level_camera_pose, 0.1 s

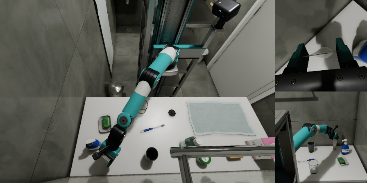R -140 764 24, -39 71 -59, -83 0 55, 58. Camera 915, 4 86 51, 100 -4 0
R465691256461571441417500555058

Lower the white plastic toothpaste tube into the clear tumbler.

R465689256461571441417500555057
